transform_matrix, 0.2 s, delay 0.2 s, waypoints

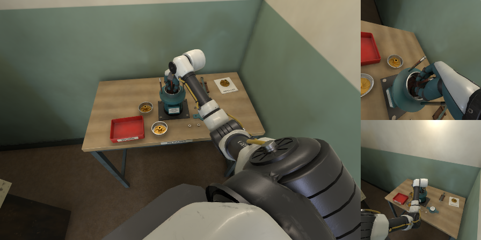R 565 -376 164, 0 0 -100, 99 17 0, 11, tips 15 33 124, 24 60 125, 7 59 125, -10 40 63, -21 39 56. Base. Head -36 54. Camera 54 -48 732, 47 -35 -81, -59 -81 0
matrix: -0.168 0.986 0.001 0.565 0.986 0.168 0.004 -0.376 0.004 0.002 -1.000 0.164; gripper: 0.011; thumb: 0.015 0.033 0.124; index: 0.024 0.060 0.125; middle: 0.007 0.059 0.125; ring: -0.010 0.040 0.063; little: -0.021 0.039 0.056
base: 0.000 0.000 0.000
head: -0.630 0.934

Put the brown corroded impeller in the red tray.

matrix: -0.168 0.986 0.002 0.565 0.986 0.168 0.004 -0.376 0.004 0.002 -1.000 0.168; gripper: 0.000; thumb: 0.017 0.048 0.119; index: 0.022 0.053 0.123; middle: 0.006 0.052 0.122; ring: -0.010 0.040 0.059; little: -0.020 0.040 0.054
